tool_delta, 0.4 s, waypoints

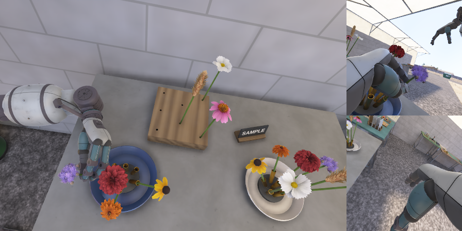R -148 296 -277, 0 100 0, 95 0 -31, 119, tips 21 -14 152, 30 130 154, 6 130 155. L -168 593 145, -13 38 -92, -76 55 34, 1, tips 21 -46 154, 30 -67 154, 6 -67 155. Base. Camera 1567, 12 85 52, 99 -14 0

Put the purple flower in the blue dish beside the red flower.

R500500500 L498500484500500500502t500501500i500499500m500499500 B500500500
